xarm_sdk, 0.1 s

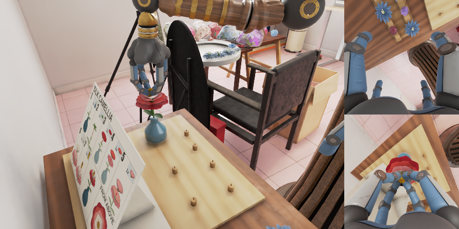R 517 -618 227, 5 -5 -100, 11 99 -4, 12, tips 0 -15 178, 16 0 177, 0 17 177, -16 0 177. L 581 29 341, 0 0 -100, 0 -100 0, 195, tips 0 110 179, 110 0 179, 0 -110 179, -110 0 179. Camera 939 -42 601, -55 -62 -56, -72 69 -5
right.set_servo_cartesian([516.7, -618.4, 226.9, -177.8, 3.3, 173.7])
right.set_gripper_position(53)
right.move_thumb(0.0, -15.2, 177.5)
right.move_index(15.6, 0.1, 177.0)
right.move_middle(-0.2, 16.6, 177.2)
right.move_ring(-16.2, -0.4, 177.3)
left.set_servo_cartesian([581.3, 29.5, 340.6, -179.9, 0.1, 0.0])
left.set_gripper_position(850)
left.move_thumb(0.0, 109.7, 178.9)
left.move_index(109.8, 0.0, 178.8)
left.move_middle(0.0, -109.8, 178.8)
left.move_ring(-109.8, 0.0, 178.8)

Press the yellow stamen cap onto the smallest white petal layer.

right.set_servo_cartesian([515.8, -618.2, 217.7, -178.0, 2.9, 173.8])
right.set_gripper_position(0)
right.move_thumb(0.0, 2.1, 167.1)
right.move_index(-9.3, -0.4, 161.4)
right.move_middle(-0.2, -9.2, 161.5)
right.move_ring(9.4, 0.8, 161.1)
left.set_servo_cartesian([582.1, 28.4, 340.6, -179.9, 0.1, 0.0])
